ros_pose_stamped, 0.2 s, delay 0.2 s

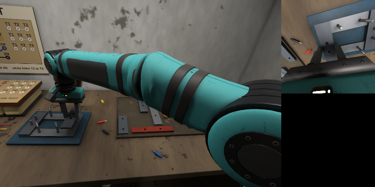R 508 715 74, 0 0 -100, -17 99 0, 40. Camera 53 405 465, 87 6 -48, 11 -99 7
pose: {position: {x: 0.5080, y: 0.7154, z: 0.0743}, orientation: {x: -0.087, y: 0.996, z: 0.000, w: 0.002}}
gripper: {position: 0.0397}

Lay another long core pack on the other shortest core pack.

pose: {position: {x: 0.5094, y: 0.7143, z: 0.0510}, orientation: {x: -0.087, y: 0.996, z: -0.001, w: 0.004}}
gripper: {position: 0.0296}
